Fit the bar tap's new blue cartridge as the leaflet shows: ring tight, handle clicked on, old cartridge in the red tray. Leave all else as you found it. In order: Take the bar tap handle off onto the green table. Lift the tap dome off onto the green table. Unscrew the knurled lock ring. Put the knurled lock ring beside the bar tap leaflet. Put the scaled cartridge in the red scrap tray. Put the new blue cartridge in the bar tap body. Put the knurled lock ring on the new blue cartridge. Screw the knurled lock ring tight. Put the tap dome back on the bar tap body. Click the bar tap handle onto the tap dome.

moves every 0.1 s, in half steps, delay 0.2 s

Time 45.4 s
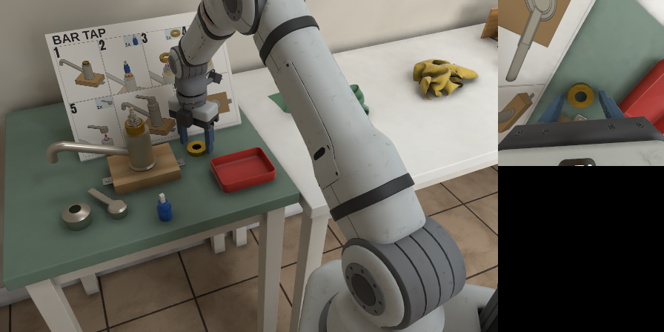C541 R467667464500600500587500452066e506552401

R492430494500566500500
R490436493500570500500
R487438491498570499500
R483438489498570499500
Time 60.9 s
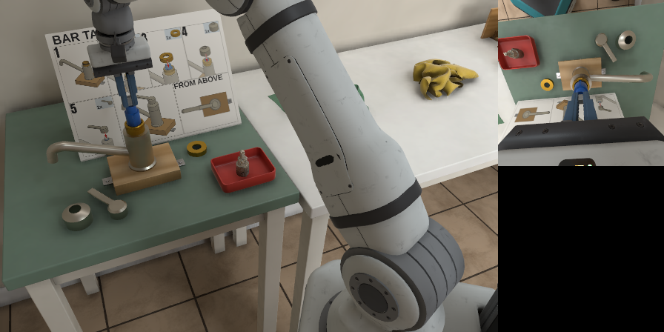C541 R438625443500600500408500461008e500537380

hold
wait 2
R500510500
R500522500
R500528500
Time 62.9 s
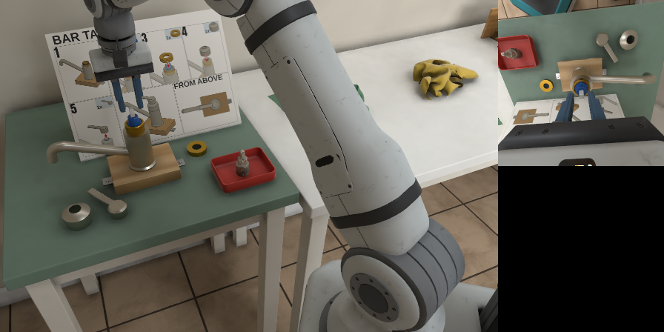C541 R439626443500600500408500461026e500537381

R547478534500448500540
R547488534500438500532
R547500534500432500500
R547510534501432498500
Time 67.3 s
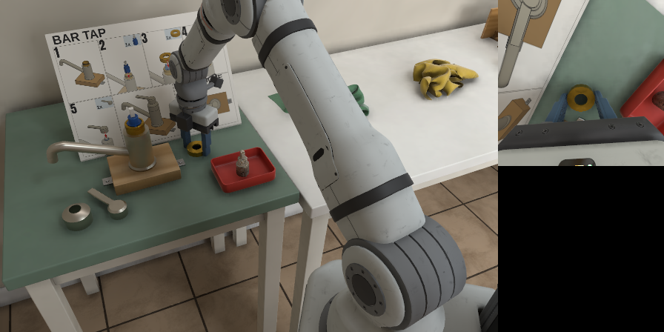C541 R467672464500600500586500448049e505554402

R496416495500468500500
R490404493500456500500
R485400490500448500500
R477400484500444500500
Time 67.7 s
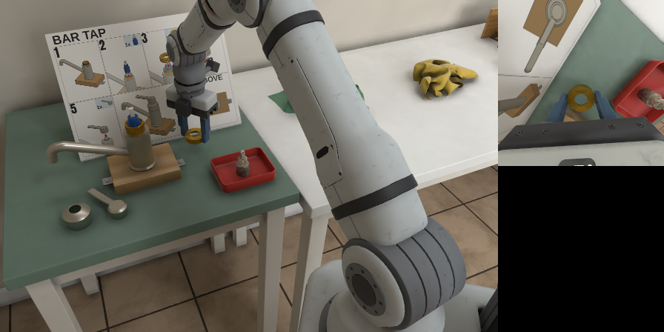C541 R467659464500600500591500459049e507548398

R471404478498442499500
R461410471498444499500
R451418465500444500500
R439434454500444500500
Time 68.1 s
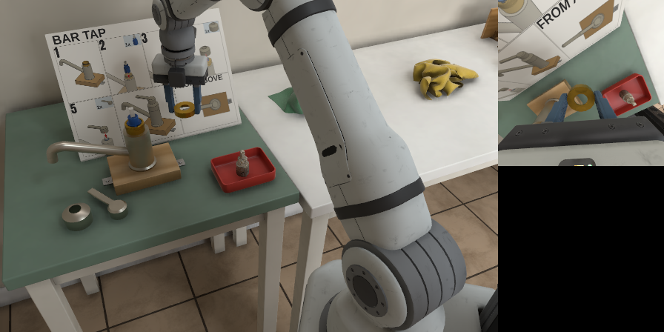C541 R462638460500600500600500498049e509539391

R431450449500446500500
R428478449500452500500
R433496452499460502500
R449510461499476502500
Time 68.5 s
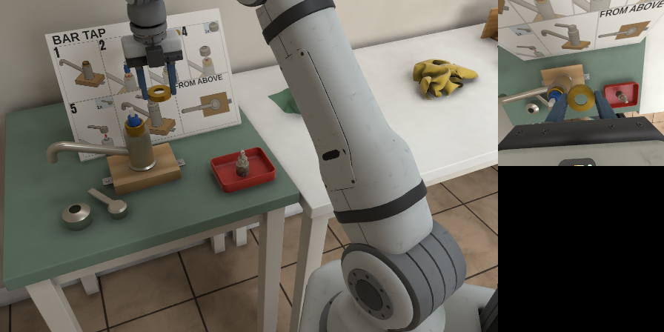C541 R450624451500600500592500538049e506536383

R466512475499490502500
R483508489
R495502497500500500500
hold
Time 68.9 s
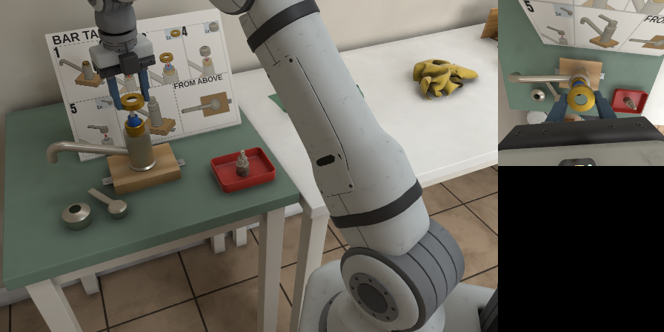C541 R439625443500600500583500556049e501537380

hold
hold
R502510501
R502520501
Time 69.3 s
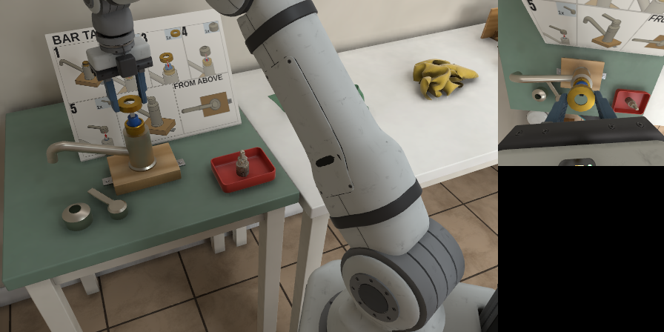C541 R438625443500600500583500556049e500537380

R501530503
R502534501
R501532498
R500528500
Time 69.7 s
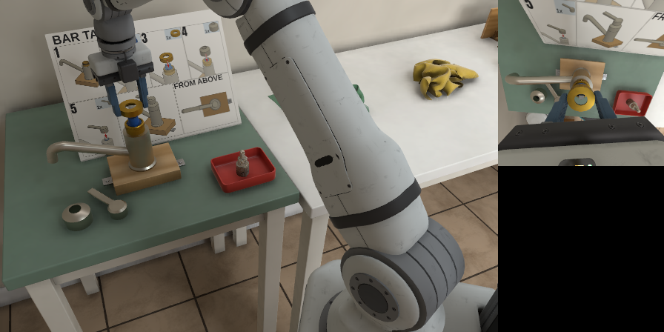C541 R438629443500600500583500556049e500538381

R500524500
R500520500
R501510498
hold
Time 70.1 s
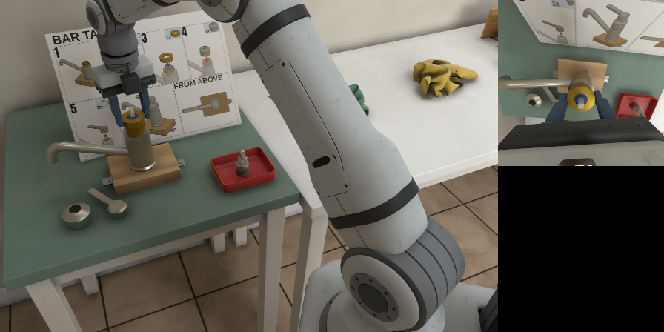C541 R438635443500600500583500556049e498540382

hold
R501502498500544500500
R500502500500588500500
R500502500498606499500
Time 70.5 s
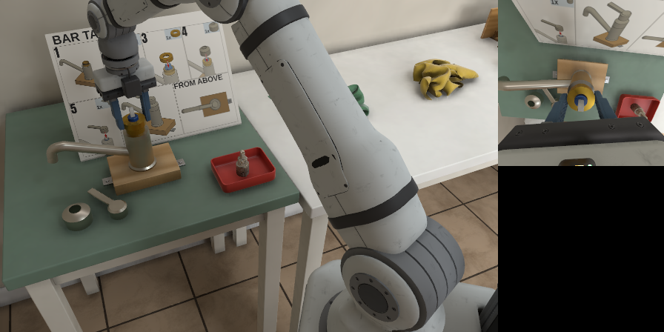C541 R438636443500600500585500553049e498540383

R500502500498608499500
R500502500500608500500
R500502500500608500500
R500502500498608499500
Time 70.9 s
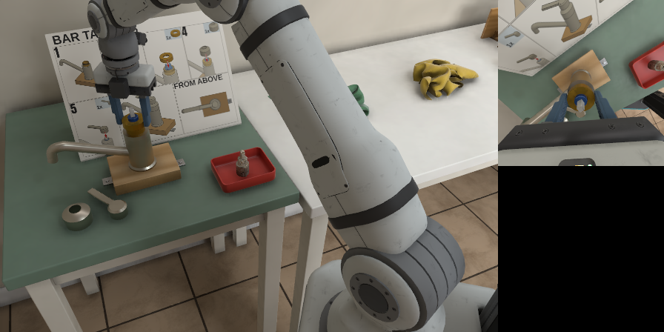C541 R438636443500600500598500480049e498540383

R500502500498608499500
R500502500498608499500
R500502500498608499500
R500502500498608499500
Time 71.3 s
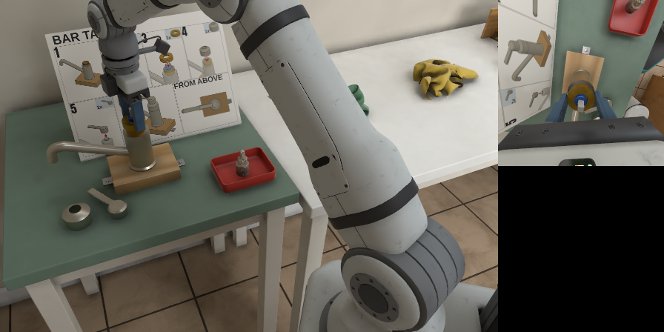C541 R438636443500600500555500416049e498540383

R500502500498608499500
R500502500497608501500
R500502500499606502500
R500502500499606502500
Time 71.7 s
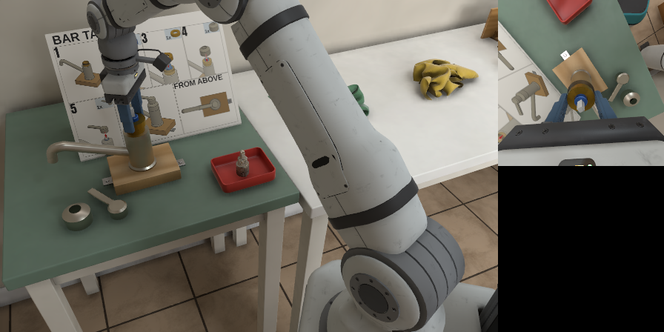C541 R438637443500600500479500402049e498540383

R500502500497608501500
R500502500497608501500
R500502500499608502500
R500502500499608502500
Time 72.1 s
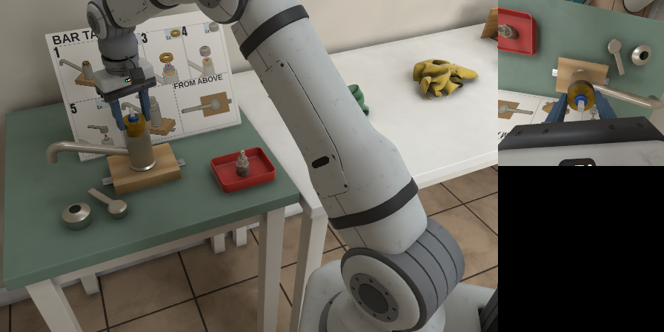C541 R438637443500600500416500446049e498540383

R500502500499608502500
R500502500499608502500
R500502500500606500500
R500502500500606500500
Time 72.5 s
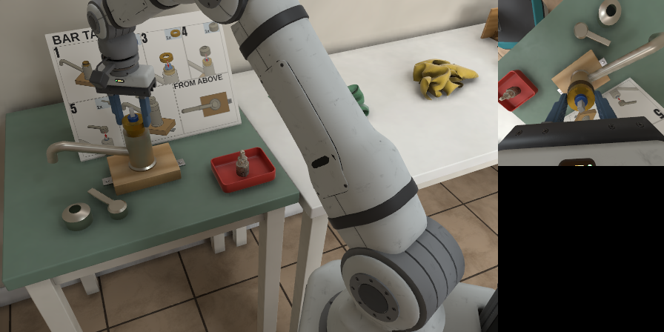C541 R438637443500600500402500522049e498540383

R500502500500608500500
R500502500500608500500
R500502500500608500500
R500502500500608500500
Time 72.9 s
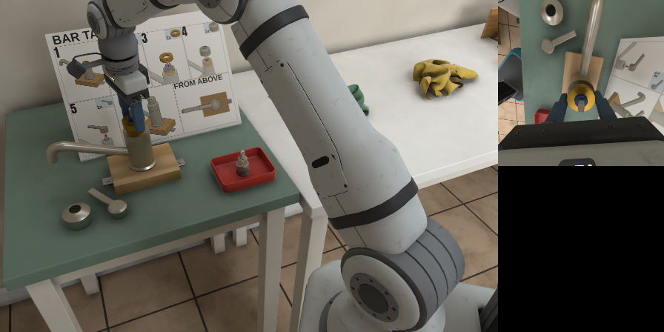C541 R438637443500600500447500585049e498540383

R500502500500608500500
R500502500499606502500
R500502500497600501510
R500502500498564499509
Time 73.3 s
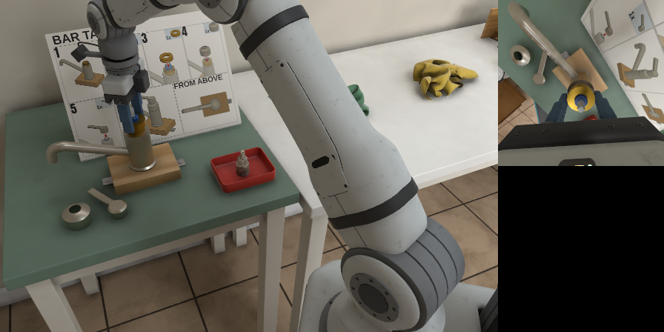C541 R438637443500600500523500597049e498540383

R500502500500524500500
hold
R501498498500492500500
R500498500500456500500
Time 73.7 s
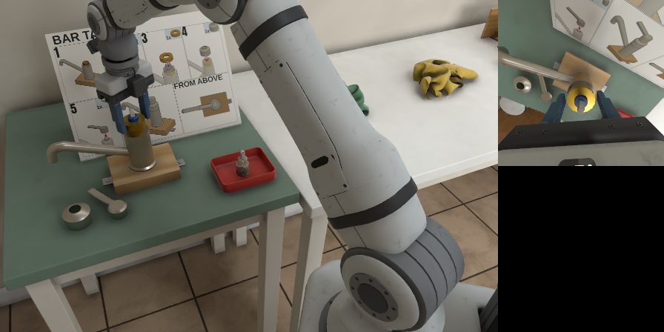C541 R438637443500600500558500582058e498540383

R500500500500416500500
R500500500500396500500
R500500500500392500500
R500498500500390500500
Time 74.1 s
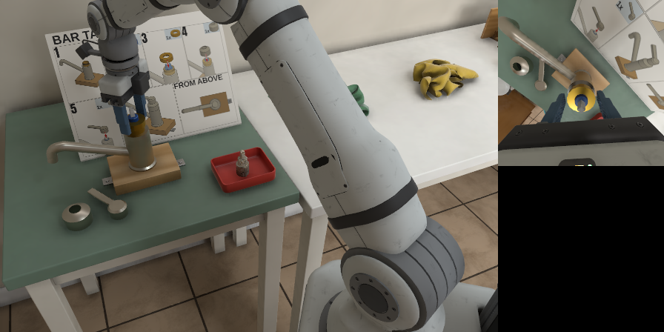C541 R438637443500600500520500598058e498540383

R500498500500390500500
R500498500500392500500
R500500500500392500500
R500500500500392500500
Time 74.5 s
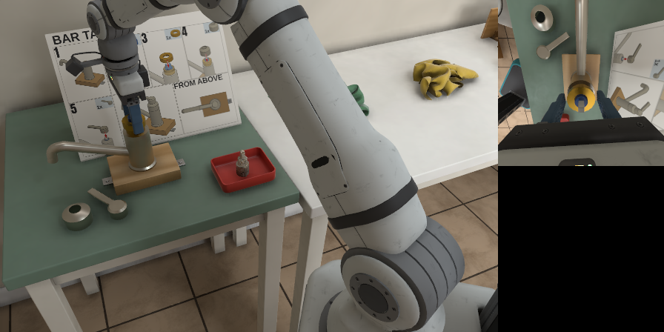C541 R438637443500600500444500583058e498540383

R500500500500392500500
R500500500500392500500
R501500498500392500500
R501500498500392500500
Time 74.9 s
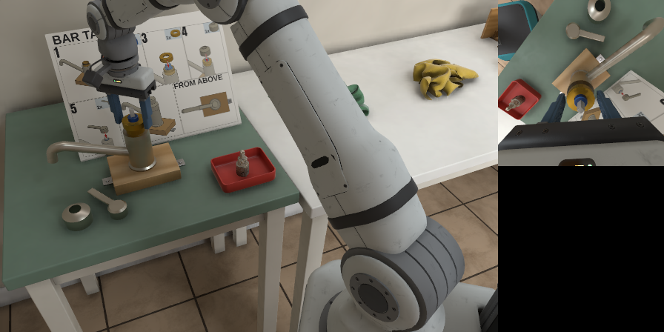C541 R438637443500600500402500518058e498540383

R500498500500392500500
R499498502500392500500
R500500500500392500500
R502500501500392500500
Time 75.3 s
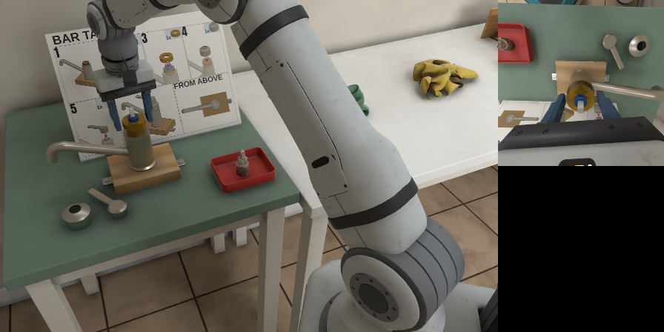C541 R438637443500600500419500442058e498540383

R500498500500392500500
R500498500500392500500
R501500498500392500500
R500500500500392500500
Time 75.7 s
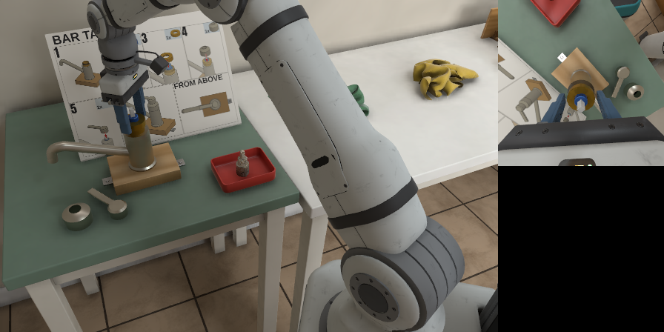C541 R438637443500600500484500401058e498540383

R500500500500392500500
R500500500500390500500
R500500500500398500478
R500498500502436501500
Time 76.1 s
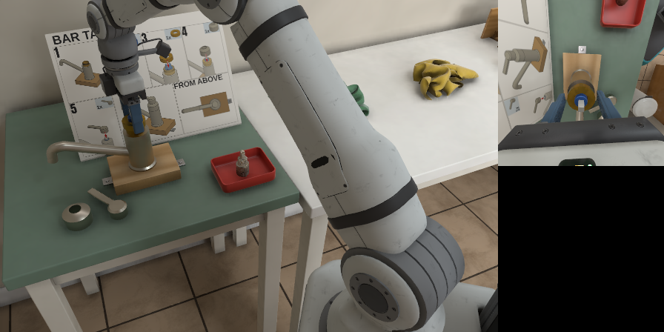C541 R438637443500600500560500420058e498540383

R500500500502476501500
hold
hold
hold
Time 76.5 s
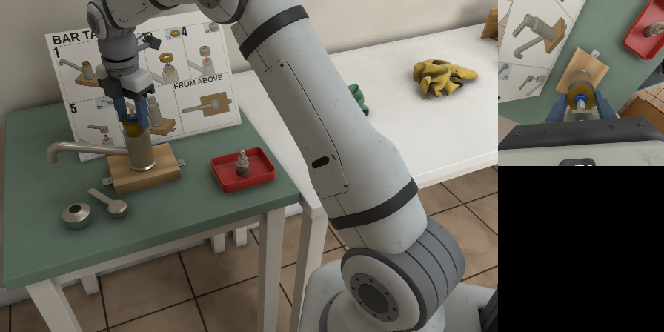C541 R438637443500600500586500449050e498540383

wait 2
R500500500500544500500
R500500500500590500500
R500500500500608500500
R500500500500608500500
R500500500500608500500
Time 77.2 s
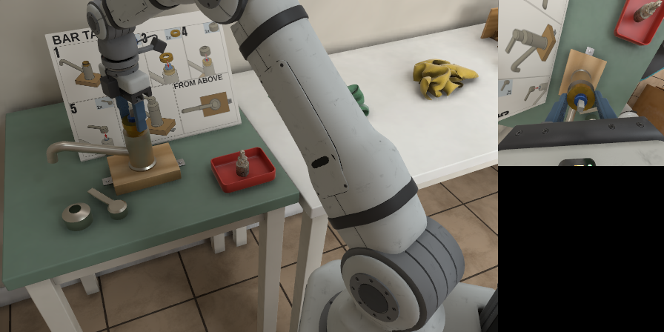C541 R438637443500600500566500424049e498540383

R500500500500608500500
R500500500500608500500
R500500500500608500500
R500500500500608500500
